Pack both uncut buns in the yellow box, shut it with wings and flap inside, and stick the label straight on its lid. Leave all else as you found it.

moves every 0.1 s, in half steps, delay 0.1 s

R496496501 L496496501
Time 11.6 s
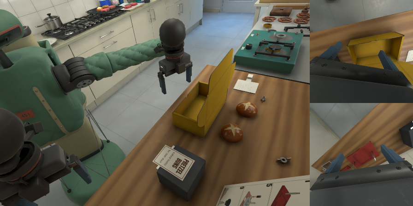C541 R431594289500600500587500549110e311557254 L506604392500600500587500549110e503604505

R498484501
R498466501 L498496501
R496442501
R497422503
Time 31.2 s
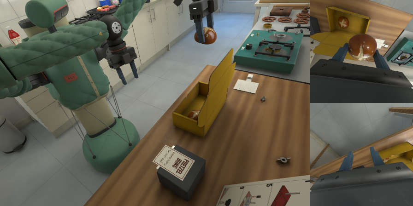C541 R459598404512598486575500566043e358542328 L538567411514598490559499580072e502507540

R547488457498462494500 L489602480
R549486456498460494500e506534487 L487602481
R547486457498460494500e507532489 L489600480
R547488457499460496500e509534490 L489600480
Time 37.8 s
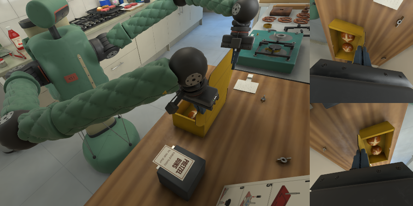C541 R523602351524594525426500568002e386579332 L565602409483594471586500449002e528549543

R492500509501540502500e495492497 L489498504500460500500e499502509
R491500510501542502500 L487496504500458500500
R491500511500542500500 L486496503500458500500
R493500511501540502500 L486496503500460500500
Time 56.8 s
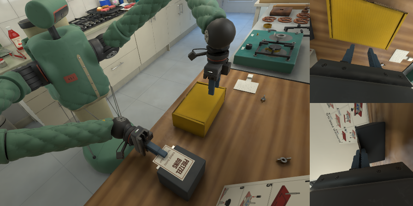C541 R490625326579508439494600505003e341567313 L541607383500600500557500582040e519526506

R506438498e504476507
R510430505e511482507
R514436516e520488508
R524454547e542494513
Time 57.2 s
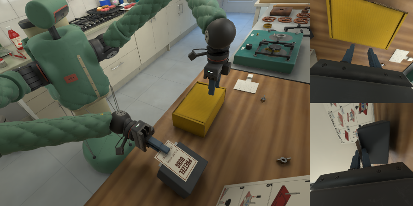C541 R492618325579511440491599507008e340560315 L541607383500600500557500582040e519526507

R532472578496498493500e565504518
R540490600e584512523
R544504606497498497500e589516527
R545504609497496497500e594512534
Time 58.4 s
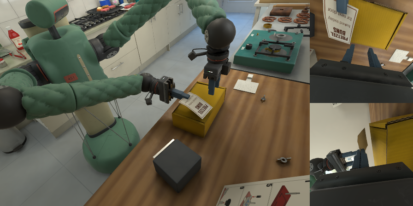C541 R518612383581507442494600504000e386559337 L541607383500600500557500582040e519526506

R517496551500498500500e539514527
R507496527e522512514
Re510510505
R498496501
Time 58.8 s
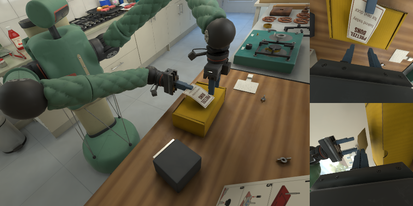C541 R522612395582507443494600504000e394560344 L541607383500600500557500582040e519526506

hold
R498498501500498500500 L498500501
R501504502500488500500 L495520504
R504510501500480500500 L489540506499498498500
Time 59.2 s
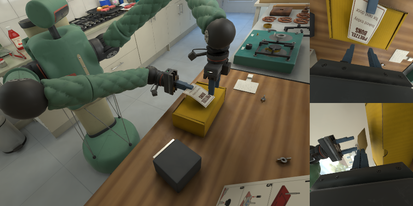C541 R523612395583507444494600504000e394560344 L541608383500600500557500582040e519526506

R504516499500480500500 L487554506
R500522500500486500500e494520487 L487556506
R499524503e505522496 L492546507
R499522503e511524501 L496534506
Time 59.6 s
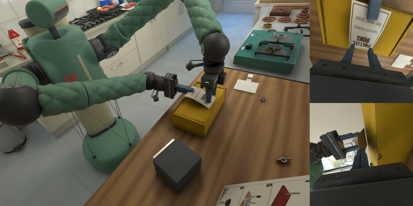C541 R524617395589507455493600504000e391562340 L539619384500600500557500582040e521529506

R499512503e509520501 L497526503
R496502501499500498510 L496520501
R496494499499500498509 L496510499
R496492499
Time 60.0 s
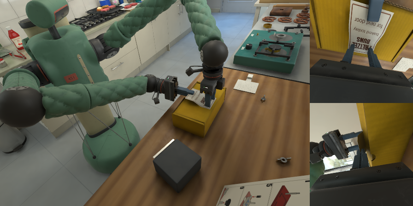C541 R524619396589507455494600503001e392564340 L539624384501600500557500582040e522531505

L498506501
R498496501
R485496507
R471494514
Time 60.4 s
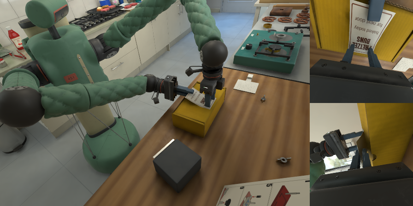C541 R524619396589507455494600503008e392564340 L539624384501600499557500582040e522531505

R461490517e495496497
R456486521e492490496 L498504501
R444476527e487486494 L494494502
R433468533500500500540e483484493 L489482506
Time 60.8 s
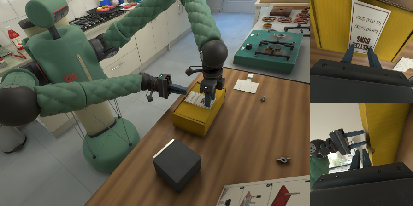C541 R515617400589507455494600503008e390562339 L539624384501600500557500582040e522531505

R431460534500500500540e481478494 L474484517
R436456534500500500540e481476494 L462492525
R450462527500500500521e489482499 L469508521
R466472518e491488497 L484518510
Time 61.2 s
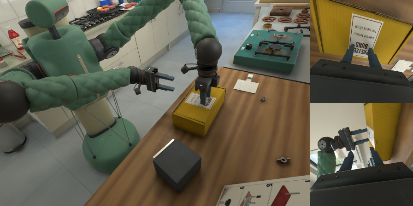C541 R502610407589507455494600503048e386556338 L534623388501600500557500582040e521529509

R483486506 L496514501
R494494500 L497504499
L496492501
L491482505
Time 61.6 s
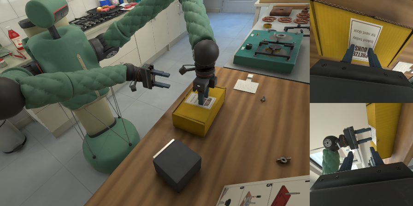C541 R499607408589507455494600503050e384553338 L533624389501600500557500582040e522530509

L473484515
L460494524
L467508522
L485518511
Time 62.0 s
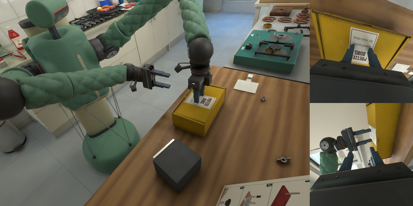C541 R499607408589507455494600503050e384553338 L528623392501600500557500582040e521528512

hold
hold
L496492501
L491482505e505508496
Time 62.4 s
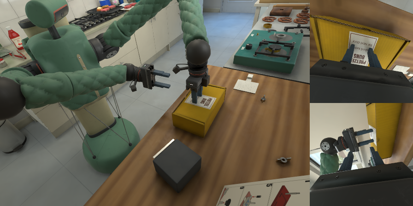C541 R499607408589507455494600503050e384553338 L527625392501600500557500582040e521529513

R496496501 L476482517
L462494525
L467508522
L484518510
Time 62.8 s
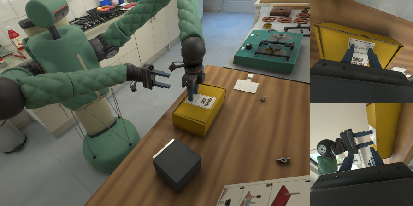C541 R499607408589507455494600503050e384553338 L522623396501600500557500582040e521528516

L496514501
L497500499
L498480501
L499452504500500500540
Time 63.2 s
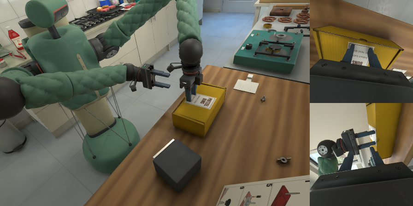C541 R499607408589507455494600503050e384553338 L521625396501600500557500582040e521528517

L503424520
L506406536
L510406549
L511412551e496502550
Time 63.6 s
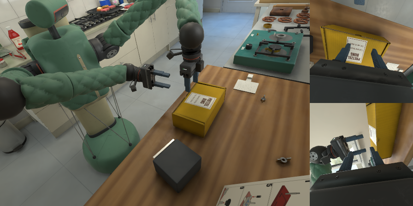C541 R499607408589507455494600503050e384553338 L522612400501600499557500582063e519525524

L507434540
L504454526
L500474513
hold
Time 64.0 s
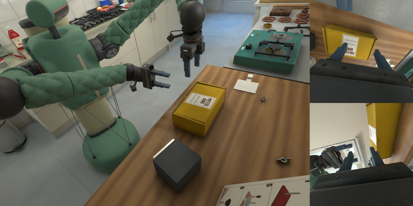C541 R499607408589507455494600503050e384553338 L525598408500600499557500582080e517524534

hold
hold
hold
hold
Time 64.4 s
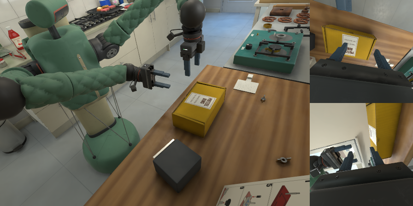C541 R499607408589507455494600503050e384553338 L525597409500600500557500582080e517524535

L498496501
hold
hold
hold
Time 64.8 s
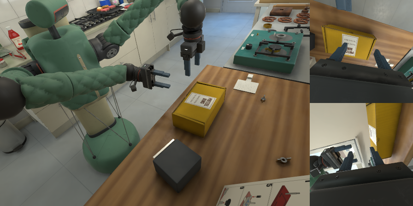C541 R499607408589507455494600503050e384553338 L525597409500600500557500582080e517524535

done
